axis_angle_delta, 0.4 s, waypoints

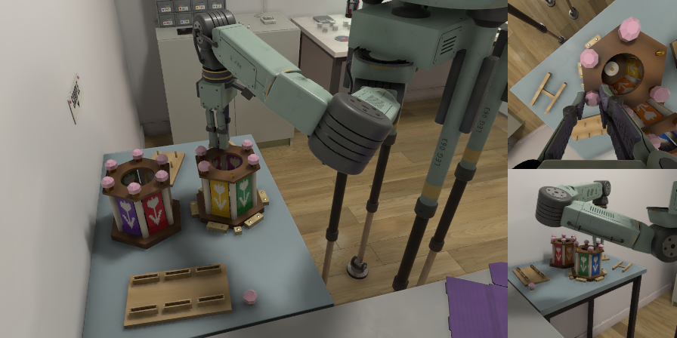R 519 -206 159, 0 0 -100, 89 47 0, 23. Base. Camera 958 420 617, -53 -61 -59, -76 66 -1

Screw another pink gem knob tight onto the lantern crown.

position: 0.0 0.0 0.0; rotation: 0.00 0.00 1.00 10.5; gripper: 3.9
base: 0.0 0.0 0.0
